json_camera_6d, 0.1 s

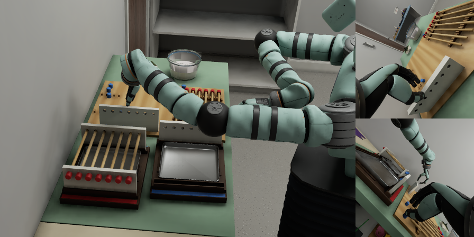R 194 13 1490, -53 70 48, -84 -46 -28, 15, tips 13 26 105, 17 53 105, 4 53 106. L -153 -58 1497, -30 79 53, -7 54 -84, 20, tips 13 -23 104, 20 -55 105, 6 -56 105. Base. Camera 890, 4 -84 -54
{"right": {"position": [0.194, 0.013, 1.490], "rotation": [-0.025, 0.549, -0.835, -0.845, -0.459, -0.276], "gripper": 0.015, "thumb": [0.013, 0.026, 0.105], "index": [0.017, 0.053, 0.105], "middle": [0.004, 0.053, 0.106]}, "left": {"position": [-0.153, -0.058, 1.497], "rotation": [0.952, 0.288, 0.109, -0.066, 0.536, -0.842], "gripper": 0.020, "thumb": [0.013, -0.023, 0.104], "index": [0.020, -0.055, 0.105], "middle": [0.006, -0.056, 0.105]}, "base": [0.000, 0.000, 0.000]}

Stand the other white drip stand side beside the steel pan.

{"right": {"position": [0.194, 0.013, 1.490], "rotation": [-0.025, 0.549, -0.835, -0.845, -0.459, -0.276], "gripper": 0.015, "thumb": [0.013, 0.025, 0.104], "index": [0.017, 0.053, 0.105], "middle": [0.004, 0.053, 0.106]}, "left": {"position": [-0.154, -0.037, 1.510], "rotation": [0.951, 0.288, 0.109, -0.066, 0.536, -0.841], "gripper": 0.020, "thumb": [0.013, -0.023, 0.104], "index": [0.020, -0.055, 0.105], "middle": [0.006, -0.056, 0.105]}, "base": [0.000, 0.000, 0.000]}
